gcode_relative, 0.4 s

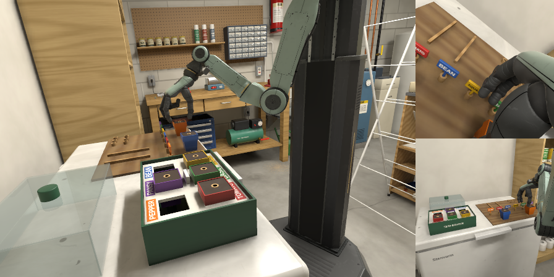R 365 -387 102, 0 1 -100, 89 -46 0, 64, tips 20 14 149, 31 98 150, 9 98 150, -14 48 80. Base. Camera 915 393 297, -63 -71 -30, -73 68 -8

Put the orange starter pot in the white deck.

G91 G1 X-24.5 Y-41.1 Z-8.5 A0.0 B0.0 C0.0 S64.2
